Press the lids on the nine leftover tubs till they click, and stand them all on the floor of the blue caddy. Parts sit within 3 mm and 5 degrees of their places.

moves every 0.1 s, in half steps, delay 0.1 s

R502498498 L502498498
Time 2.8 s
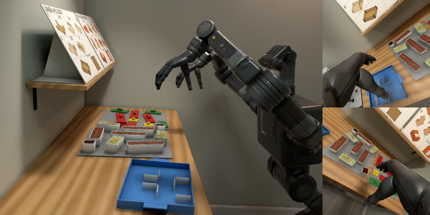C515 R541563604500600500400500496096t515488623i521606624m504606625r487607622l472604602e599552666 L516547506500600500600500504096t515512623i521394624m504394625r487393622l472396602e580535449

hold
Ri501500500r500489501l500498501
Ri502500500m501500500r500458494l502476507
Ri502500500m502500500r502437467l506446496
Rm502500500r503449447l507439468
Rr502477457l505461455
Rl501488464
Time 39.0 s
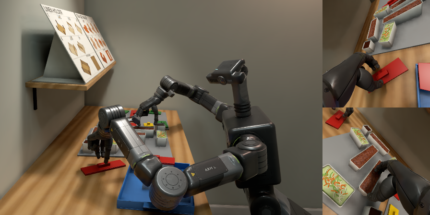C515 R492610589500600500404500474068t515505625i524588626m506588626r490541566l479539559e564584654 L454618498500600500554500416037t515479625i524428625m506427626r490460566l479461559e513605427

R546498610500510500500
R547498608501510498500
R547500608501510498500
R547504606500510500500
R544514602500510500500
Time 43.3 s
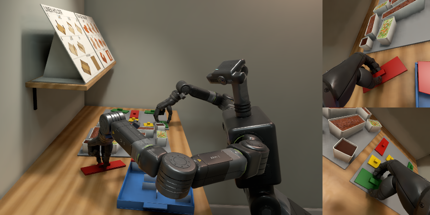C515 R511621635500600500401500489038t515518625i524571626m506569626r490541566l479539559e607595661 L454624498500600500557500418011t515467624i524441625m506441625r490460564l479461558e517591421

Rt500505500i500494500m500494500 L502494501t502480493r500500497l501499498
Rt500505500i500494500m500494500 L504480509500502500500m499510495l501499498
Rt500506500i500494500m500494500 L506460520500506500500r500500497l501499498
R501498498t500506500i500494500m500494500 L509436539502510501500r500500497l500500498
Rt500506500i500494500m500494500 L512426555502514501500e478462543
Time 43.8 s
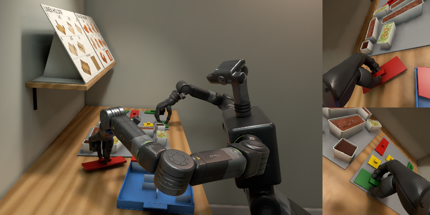C515 R511621635500600500401500489020t515526625i524562626m506559626r490541566l479539559e607595661 L454618501500600500555500416011t515467624i523441625m506441625r490460560l479460554e516590422

Rt500506500i500494500m500494500 L518434576500518500500r500499497l500500498
Rt500501499i500494499m500499499 L520454588500520500500
Ri500493500 L522474599500522500500
Rt500508498i499497499m500495498 L523484602500524500500r499499499l500499499
Rt501517496i498495497m500492497r500500497l500500498 L525490602500524500500e474486581
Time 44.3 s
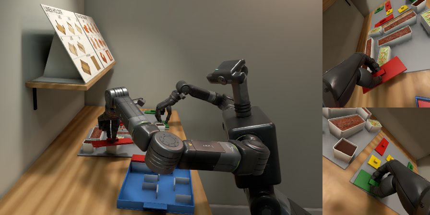C515 R511621635500600500401500489014t515527624i525555627m506556625r490541566l479539559e607595661 L459606523500600500539500408011t515467624i523441625m506441625r491459557l479460552e509583437

Rt502524493i497493495m499489495 L524490600502524501500
Rt502524493i498490496m499489495r500500497l501500497 L524490600502524501500r500498499
R502496497r500500497 L524492603500524500500
R501482498m499488494r500500497l501501498 L523490602500524500500
R501468498m499488494r500500497l500501498 L521490597502524501500e498490596
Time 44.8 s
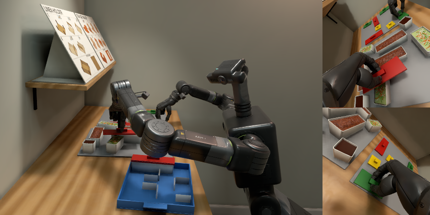C515 R511621635500600500401500489011t515530625i524556626m506556626r490541562l479540556e607594661 L464604550501600500519499402011t515467624i523441625m506441625r490457556l478459551e504580460

R502460497 L519492578502518501500
R502462497r500500497l500500498 L514494556502512501500
R502474497 L508494529502508501500
Rr500501497l500501498 L505496508
hold
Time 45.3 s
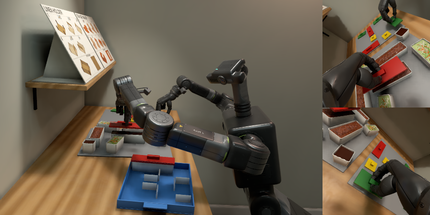C515 R511614635500600500401500489011t515530625i524556626m506556626r490541558l479540553e604594661 L467603566500600500506500400011t515467624i523441625m506441625r490457556l478459551e504579478

hold
Rt502522493r499501499l500501499 L512514493
L519530489
L516538486
L508534491500500500500
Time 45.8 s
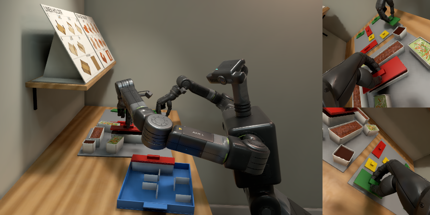C515 R511614636500600500401500489011t515530625i524556626m506556626r490542556l478542551e604594661 L470607565500600500506500400011t515467624i523441625m506441625r490457556l478459551e503581475

L505530496
L503526499
L501526498
L501534498
L501536498e498512496
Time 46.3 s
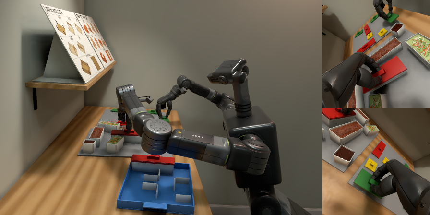C515 R511614635500600500401500489011t515530625i524556626m506556626r490542556l478542551e604594661 L470612564500600501506501400011t515467624i523441625m506441625r490457556l478459551e503584473

L501532498497502498500
Rm499487493r500501499 L501516498
L501494498
L502466497
L502434497
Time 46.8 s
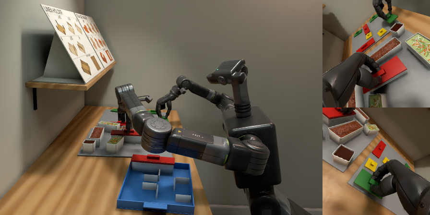C515 R511615636500600500401500489011t515530625i524556626m505555626r490543556l478542551e604594661 L470612564501600499505499400011t515467624i523441625m506441625r490457556l478459551e503583474

L505418496
L507430497
L504462498
L501484498
hold
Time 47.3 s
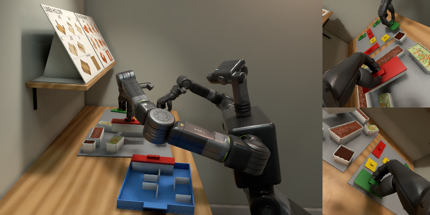C515 R511614636500600500401500489011t515530625i524556626m505555626r490543556l478542551e604594661 L470598564501600500505500400011t515467624i523441625m506441625r490457556l478459551e504576477

hold
hold
L509494475e500498474
L518494450e497496448
L526490419500502500500
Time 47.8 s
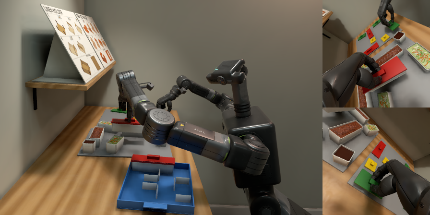C515 R511614636500600500401500489011t515530625i524556626m505555626r490543556l478542551e604594661 L471597561500600500505500400011t515467624i523441625m506441625r490457556l478459551e504576475

L535488401
L537488391501504498500
L538490392e516512396
L539490390e523508401
L539490390498504499500e530510405
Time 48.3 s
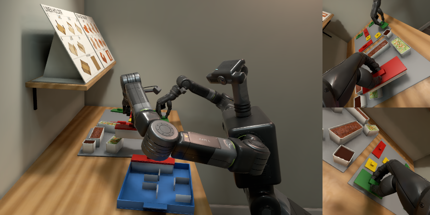C515 R511614635500600500401500489011t515530625i524556626m505555626r490543556l478542551e604594661 L480596536500600501503501400011t515467624i523441625m506441625r490457556l478459551e506578450

L538490389e534514410
L538494389499504497500e539516413
Rt501522493i497489495 L537496391e546516413
L538494389501504498500e550518418
L538498389e555520421
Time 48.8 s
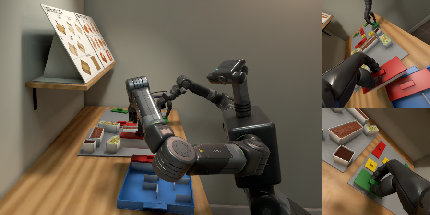C515 R511614635500600500401500489011t515530625i524555626m505555626r490543556l478542551e604594661 L489594508501600500501500400011t515467624i523441625m506441625r490457556l478459551e516582425

L538498389498504499500
L538500389498504499500
L537504390
L537510390499504497500
L538512392
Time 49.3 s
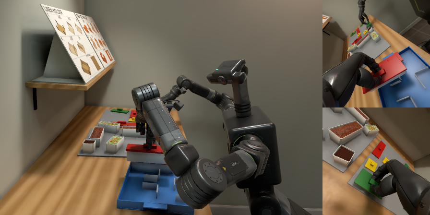C515 R511614635500600500401500489011t515530625i523555625m505555625r490543556l478542551e604594661 L498596480501600500498500400011t515467624i523441625m506441625r490457556l478459551e532587406

L538516392499504497500
L535518392
L535522392500504500500
L535522397
L530518415498502499500
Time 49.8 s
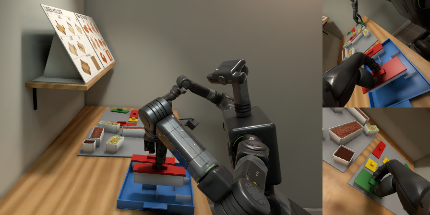C515 R511614635500600500401500489011t515530625i523555625m505555625r490543556l478542551e604594661 L508601452502600501495501400011t515467624i523441625m506441625r490457556l478459551e554593392

L522512440498502499500
L512506470
hold
hold
hold
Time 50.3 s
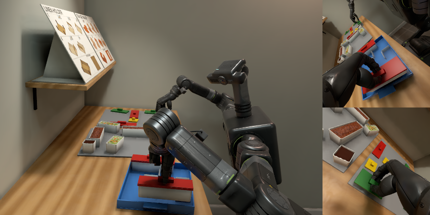C515 R511614635500600500401500489011t515530625i523555625m505555625r490543556l478542551e604594661 L511604442502600500494501400011t515467624i523441625m506441625r490457556l478459551e565593389

L506506499502500501500
Rt500522493i498490496m501487493 L508518498503500502500
L508526498503500502500
L504528500
Rm497488494 L502522501
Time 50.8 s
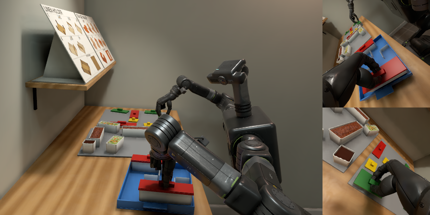C515 R511614635500600500401500489011t515529625i523555625m509555625r490543556l478542551e604594661 L512608441501600502494502400011t515467624i523441625m506441625r490457556l478459551e569593388

L502514501
L502510501
L503508499
Rt502522493i498491497m499487493 L503504499
hold
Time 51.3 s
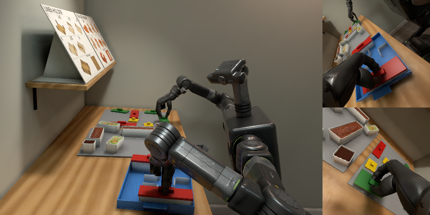C515 R511614635500600500401500489011t514529625i523555625m506555626r490543556l478542551e604594661 L512613442501600502494502400011t515467624i523441625m506441625r490457556l478459551e571593388

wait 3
L502498501
hold
hold
R497478486 Lt500490497i499505498m500505498
R489458469500498500500 L502496501t500501500i500501500m500501500
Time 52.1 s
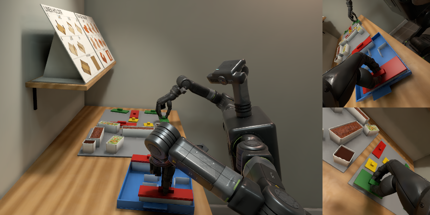C515 R511614635500600500401500489011t515529625i523555626m506555625r490543556l478542551e604594661 L512613442501600502494502400011t515467624i523441625m506441625r490457556l478459551e571593388

R480448442 Li500499500m500499500
R472452421500498500500e427476499 L500492500t500501500i500498500m500498500
R467468403500496500500e422470496 L500474500t500501500i500497500m500497500
R462486393e417466489 L493454503500498500500t500502500i500497500m500497500
R460498391500496500500 L468454517500494500500t500508500i500491500m500491500r500502504l500501502
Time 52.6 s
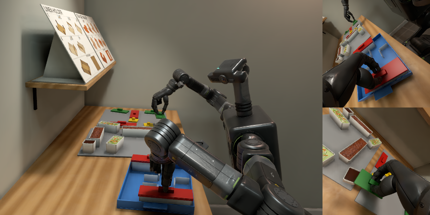C515 R504604617500600500401500486011t515529625i523555626m506555625r490543556l478542551e589589661 L512609442501600502494502400016t515470624i523438626m506439625r490457556l478459551e570593388

R460500391 L439466532500490500500t500513500i500487500m500487500r500501503l500502505
R460500391497498501500 L416482542500488500500t500515500i500484500m500484500r500502507
R462498393497496501500e409470461 L408492548499486502500t500510500r500500504e410496533
R463496391e409466454 L404496550499484502500r500500504l501500502e414492538
R463496394 L404498550499484502500m500498500r500500502e415490543
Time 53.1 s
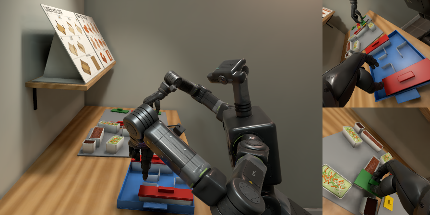C515 R493604588501600500401501483011t515529625i523555626m506555625r490543556l478542551e565582654 L493604451501600502504502400050t515486624i523421626m506421625r490459562l478461556e551593393

R463496391499496502500 L402498549499484502500r500500502l500500502e419490548
R462498393 L402500549498484503500l500500502e425490552
R462498393499496502500 L402498549498484503500r500501501e426488557
R463498391 L405500549499486502500r500501501e431488560
R463498391500498500500 L422500540499488502500r500501501
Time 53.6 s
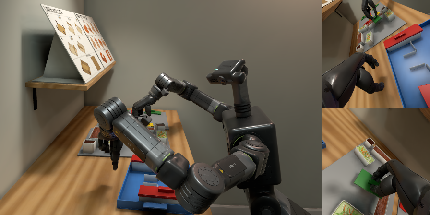C515 R483604560500600500402500481011t515529625i523555626m506555625r490543556l478542551e543575637 L468604463501600501517501402052t515487624i523420626m506420625r490459565l478461559e531590406

R462496393500496500500 L443498530498490503500
R463498394499496502500 L471498515
R464498392e451488402
R463498394499498502500e459488400
R462496393499496502500e464494396
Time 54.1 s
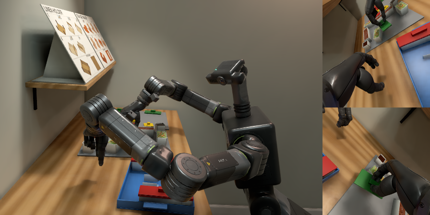C515 R473604532501600500402501479011t515529625i523555626m506555625r490543556l478542551e526571613 L457604468500600500523500403052t515487624i523420626m506420625r490460566l478461559e522588415

R462498393499496502500e470496391
R461504397
R465522409499498502500
R473552423499498502500
R481574445499498502500
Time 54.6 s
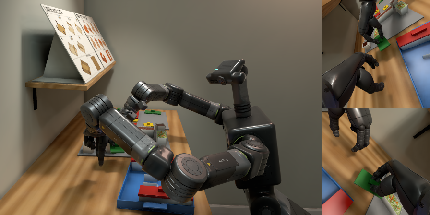C515 R463607505501600500403501476011t515529625i523555626m506555625r490543556l478542551e519570586 L457604468500600500523500403052t515487624i523420626m506420625r490460566l478461559e522588415

R486580463
R493564481
R498544492e496520491
R501518498 L503496502
Ri499492497m499486492
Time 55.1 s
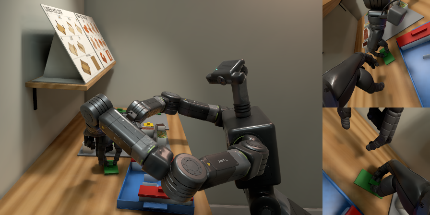C515 R460624498500600500403500475011t515529625i523555626m506555625r490543556l478542551e517580577 L457604468500600500523500403052t515487624i523420626m506420625r490460566l478461559e522588415

R503498502
hold
Rt501517495i499494497m499490494
Rt500506498i499498499m500496498
R503496502t500499500i500501500m500501500
Rt500499500i500501500m500501500
R501490503t500498500i500502500m500502500
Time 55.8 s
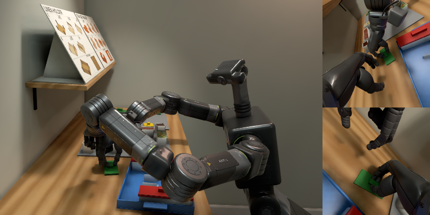C515 R460624498500600500403500475013t515528625i523556626m506556625r490543556l478542551e517579577 L457604468500600500523500403052t515487624i523420626m506420625r490460566l478461559e522588415

R501470506t500498500i500502500m500502500
R503448514t500495500i500507500m500507500r500499501l500499501 L504498505
R506436542500502500500t500492500i500513500m500513500r500499502l500500503 L506506520
R508438574500504500500i500513500m500513500r500498506l500499504 L506516542
R507458601500506500500t500498500r500499504l501498506e511480583 L510530570
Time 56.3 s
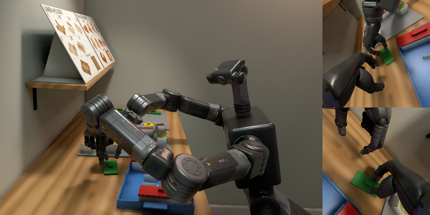C515 R460615501500600500403500476026t515523625i524564626m506564625r490542557l478542552e517576580 L457605470500600500523501403052t515487624i523420626m506420625r490460566l478461559e522589415

R506480613500508500500l501498503e515492595 L512538589
R509496617500508500500r500498503e519502597 L513544596
R510498615500508500500r500498503l500500502e524504593 L512542593
R509498617501508498500r500499503 L513534577500500500500
R510496618501508498500 L511524557
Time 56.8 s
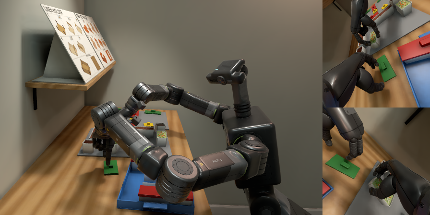C515 R461610529499600499402499482037t515520625i524572626m506572625r490539563l478540557e522573604 L460615491500600500523500403052t515487624i523420626m506420625r490460566l478461559e518592420

R509498617500508500500r500501501 L505512529
R509498617500508500500r500501501l501499501
R509498617500508500500r500501501e545510574 L502498501
R509498617501508498500e549508569
R509498617500508500500r500500501e552510567
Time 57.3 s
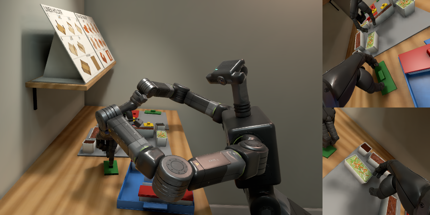C515 R463610559500600499401499489037t515521625i524572626m506572625r490540565l479539559e532577627 L461618498500600500523500403052t515487624i523420626m506420625r490460566l478461559e516594423

R509498620500508500500
R509496617500508500500 L502496501
R509496617501510498500
R509498617501510498500
R510498615500508500500e552512541
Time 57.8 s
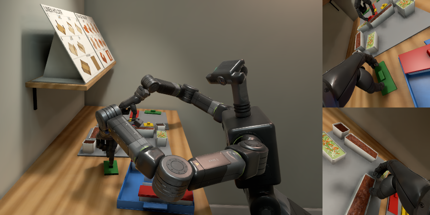C515 R465610589500600499400500497037t515521625i524572626m506572625r490540566l479539560e547581643 L461618498500600500523500403052t515487624i523420626m506420625r490460566l478461559e516594423

R509498617500508500500e553508536
R508498614502508501500
R508502614502508501500
R508510614500508500500
R508518614500508500500
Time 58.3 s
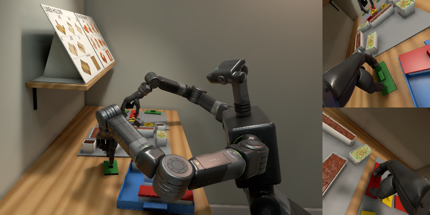C515 R467610619500600500400500504037t515521625i524572626m506572625r490540566l479539560e560584652 L461618498500600500523500403052t515487624i523420626m506420625r490460566l478461559e516594423

R508522607500508500500
R508522588502506501500e521508511
R506516565502506501500
R505508534
R502502511
